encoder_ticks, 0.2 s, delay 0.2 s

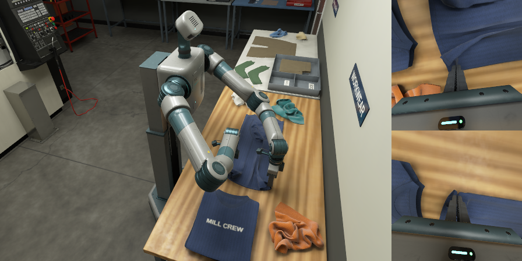R joints 69 48 -104 137 -122 82 -87, 370 -207 858, 1 -1 -100, -1 100 -1, 4. L joints 66 -16 -83 54 63 -87 66, 594 -216 853, 1 0 -100, 5 100 0, 2. Torso joints 788. Base. Camera 542 -1170 1941, -27 72 -63, 94 34 -2
2837,2591,864,3612,662,2979,1063,4,2803,1866,1104,2659,2768,1062,2803,2,788,0,0,2048

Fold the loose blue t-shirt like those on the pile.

2849,2572,877,3622,684,2997,1083,0,2816,1890,1120,2679,2776,1043,2821,0,788,0,0,2048
